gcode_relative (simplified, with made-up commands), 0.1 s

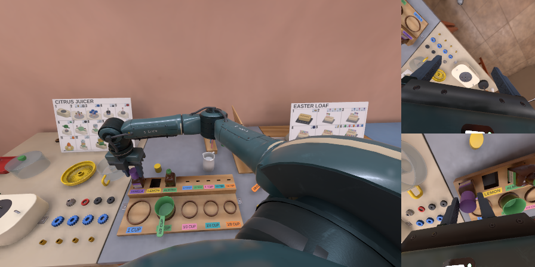R 506 -58 120, -1 0 -100, -65 -76 0, 40. L 420 332 401, -1 0 -100, 0 100 0, 110. Base. Head -40 38. Camera 96 -55 565, 61 -50 -61, -64 -77 0

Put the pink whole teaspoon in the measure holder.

T1 G91 G1 X0.6 Y-0.6 Z8.4
